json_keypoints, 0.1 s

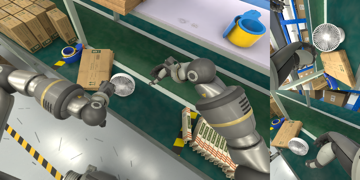R 695 -94 283, -30 58 -76, 95 11 -29, 51, tips 13 8 104, 18 72 105, 3 72 105, -10 74 102, -23 75 92. L 619 106 204, 36 68 -64, -86 51 5, 0, tips 28 -65 79, 24 -92 102, 4 -34 54, -8 -32 50, -19 -31 46. Camera 396 -92 710, 46 10 -88, 30 -95 5
{"right": {"points": [730.8, -162.9, 374.4, 661.4, -97.3, 293.5, 729.1, -89.7, 272.9], "thumb": [12.9, 8.4, 104.3], "index": [17.6, 71.9, 105.4], "middle": [3.4, 72.4, 105.1], "ring": [-10.4, 73.6, 102.2], "little": [-22.6, 74.6, 91.8]}, "left": {"points": [575.2, 25.0, 280.6, 610.3, 111.2, 204.2, 627.4, 101.0, 203.1], "thumb": [28.0, -65.3, 79.4], "index": [23.9, -92.5, 101.9], "middle": [4.4, -34.2, 53.6], "ring": [-8.0, -32.0, 49.7], "little": [-18.6, -31.3, 45.6]}}

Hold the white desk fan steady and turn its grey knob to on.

{"right": {"points": [761.4, -147.6, 344.5, 686.4, -73.3, 276.3, 755.7, -62.7, 252.0], "thumb": [13.0, 5.9, 104.1], "index": [17.6, 72.6, 105.3], "middle": [3.4, 72.1, 105.2], "ring": [-10.4, 73.4, 102.2], "little": [-22.6, 75.3, 91.7]}, "left": {"points": [566.8, -7.9, 224.4, 613.9, 85.9, 165.3, 629.9, 74.2, 162.9], "thumb": [27.9, -65.8, 79.6], "index": [23.9, -92.4, 101.9], "middle": [4.4, -34.2, 53.5], "ring": [-8.4, -31.5, 49.9], "little": [-18.5, -31.4, 45.5]}}
